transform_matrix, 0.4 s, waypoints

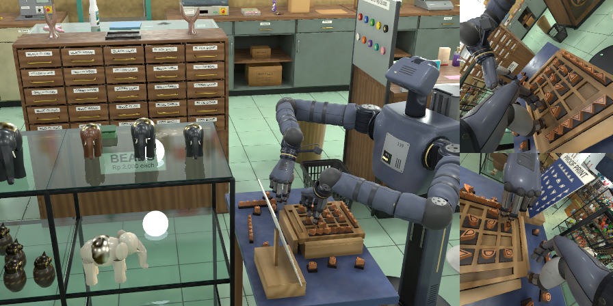R 515 -97 888, 0 0 -100, 77 64 -1, 26, tips 15 26 124, 23 67 126, 6 67 126, -10 40 66, -21 39 60. L 497 64 892, 13 -6 -99, 30 95 -2, 22, tips 15 -28 124, 24 -65 125, 6 -65 125, -10 -41 64, -21 -39 58. Camera 1412 1379 1828, -38 -83 -41, -91 42 0
right matrix: -0.643 0.766 -0.004 0.515 0.766 0.643 -0.005 -0.097 -0.001 -0.006 -1.000 0.888; gripper: 0.026; thumb: 0.015 0.026 0.124; index: 0.023 0.067 0.126; middle: 0.006 0.067 0.126; ring: -0.010 0.040 0.066; little: -0.021 0.039 0.060
left matrix: -0.944 0.303 0.128 0.497 0.297 0.953 -0.062 0.064 -0.140 -0.020 -0.990 0.892; gripper: 0.022; thumb: 0.015 -0.028 0.124; index: 0.024 -0.065 0.125; middle: 0.006 -0.065 0.125; ring: -0.010 -0.041 0.064; little: -0.021 -0.039 0.058

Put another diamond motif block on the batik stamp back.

right matrix: -0.379 0.925 0.006 0.615 0.925 0.379 0.002 -0.007 0.000 0.006 -1.000 0.851; index: 0.023 0.068 0.126
left matrix: -0.902 0.335 0.271 0.564 0.320 0.942 -0.100 0.174 -0.289 -0.003 -0.957 0.878; thumb: 0.015 -0.029 0.124; ring: -0.010 -0.040 0.066; little: -0.022 -0.039 0.060
